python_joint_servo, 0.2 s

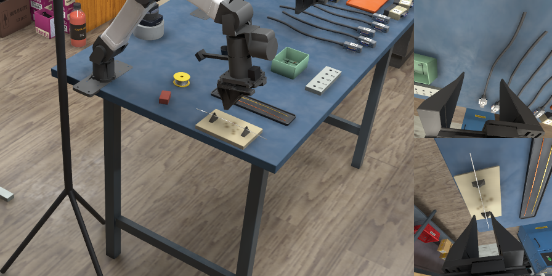R joints -1 32 71 65 90 0, 480 -304 85, 21 0 -98, 2 100 0, 30. L joints -1 23 79 77 88 2, 394 295 111, 1 -4 -100, -5 100 -4, 75. Camera 1168 -1636 1061, -39 70 -59, 84 53 7
right.servo_j([-0.011, 0.559, 1.234, 1.140, 1.572, 0.008])
right.gripper.move(0.030)
left.servo_j([-0.009, 0.401, 1.380, 1.350, 1.532, 0.041])
left.gripper.move(0.075)

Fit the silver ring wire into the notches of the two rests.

right.servo_j([-0.011, 0.496, 1.236, 1.199, 1.572, 0.008])
